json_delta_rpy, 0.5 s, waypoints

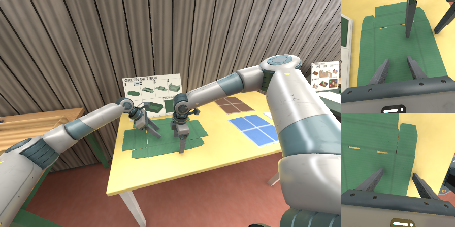R 533 -197 19, 5 0 -100, -100 8 -5, 101. L 646 -104 23, -5 -57 -82, -100 8 0, 60. Base. Head -17 35. Camera 140 -27 520, 78 -24 -58, -30 -95 0

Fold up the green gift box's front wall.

{"right": {"position": {"x": 0.1, "y": -0.1, "z": 0.0}}, "left": {"position": {"x": 0.0, "y": -0.4, "z": -9.0}, "rotation": {"roll": 0.3, "pitch": 0.2, "yaw": 0.2}}}
